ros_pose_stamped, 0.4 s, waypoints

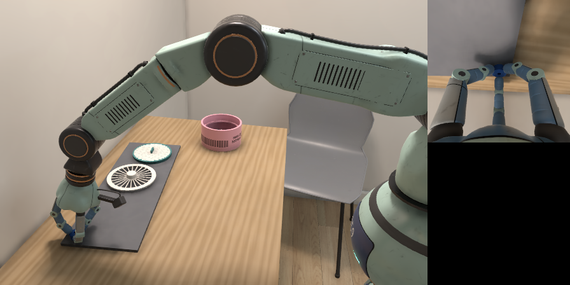R 708 49 26, 24 2 -97, 41 91 12, 18, tips 0 -18 146, 17 8 145, -13 8 144. Base. Camera 280 630 598, 16 -87 -46, -98 -18 1
pose: {position: {x: 0.7080, y: 0.0491, z: 0.0264}, orientation: {x: 0.214, y: 0.969, z: 0.036, w: 0.115}}
gripper: {position: 0.0185}
thumb: {thumb_x: 0.0000, thumb_y: -0.0178, thumb_z: 0.1456}
index: {index_x: 0.0170, index_y: 0.0080, index_z: 0.1451}
middle: {middle_x: -0.0128, middle_y: 0.0081, middle_z: 0.1440}
base: {forward: 0.0000, left: 0.0000, turn_left: 0.000}

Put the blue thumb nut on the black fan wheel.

pose: {position: {x: 0.7129, y: 0.0497, z: 0.0264}, orientation: {x: 0.214, y: 0.972, z: 0.027, w: 0.089}}
gripper: {position: 0.0254}
thumb: {thumb_x: 0.0000, thumb_y: -0.0222, thumb_z: 0.1456}
index: {index_x: 0.0213, index_y: 0.0102, index_z: 0.1451}
middle: {middle_x: -0.0166, middle_y: 0.0106, middle_z: 0.1440}
